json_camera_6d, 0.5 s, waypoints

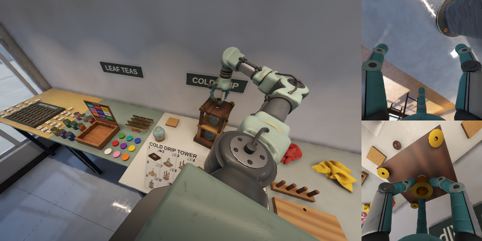R 230 -119 725, 0 72 69, 6 -69 72, 36, tips 0 -25 147, 23 14 146, -23 14 147. L -357 576 -137, 0 73 68, 55 -57 61, 142, tips 0 82 147, 71 -41 147, -71 -41 147. Base. Head -57 43. Camera 775, 0 -73 -69
{"right": {"position": [0.230, -0.119, 0.725], "rotation": [-0.998, -0.040, 0.038, 0.055, -0.688, 0.723], "gripper": 0.036, "thumb": [0.000, -0.025, 0.147], "index": [0.023, 0.014, 0.146], "middle": [-0.023, 0.014, 0.147]}, "left": {"position": [-0.357, 0.576, -0.137], "rotation": [-0.836, -0.375, 0.400, 0.549, -0.573, 0.609], "gripper": 0.142, "thumb": [0.000, 0.082, 0.147], "index": [0.071, -0.041, 0.147], "middle": [-0.071, -0.041, 0.147]}, "base": [0.000, 0.000, 0.000], "head": [-0.991, 0.755]}

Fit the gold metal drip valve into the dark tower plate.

{"right": {"position": [0.230, -0.115, 0.729], "rotation": [-0.998, -0.040, 0.038, 0.055, -0.689, 0.723], "gripper": 0.022, "thumb": [0.000, -0.014, 0.143], "index": [0.011, 0.007, 0.141], "middle": [-0.009, 0.004, 0.141]}, "left": {"position": [-0.357, 0.576, -0.137], "rotation": [-0.836, -0.374, 0.401, 0.549, -0.573, 0.609], "gripper": 0.142, "thumb": [0.000, 0.082, 0.147], "index": [0.071, -0.041, 0.147], "middle": [-0.071, -0.041, 0.147]}, "base": [0.000, 0.000, 0.000], "head": [-0.990, 0.755]}
